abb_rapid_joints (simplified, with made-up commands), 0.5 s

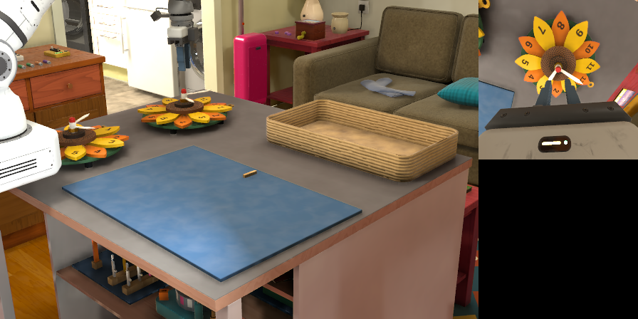R joints -7 48 73 0 59 -106, 715 85 176, 1 0 -100, 92 40 0, 26. Torso joints 546. Base. Camera -577 -1378 625, 67 65 -36, 69 -73 -2
MoveAbsJ [-7.5,47.9,72.8,-0.3,59.0,-105.7], v10, fine, tool0;
g_MoveTo 25.6;
Set_torso [545.9];
Set_base [0.0,0.0,0.0];

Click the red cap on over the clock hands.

MoveAbsJ [-6.3,45.5,69.1,-0.3,65.1,-106.9], v150, fine, tool0;
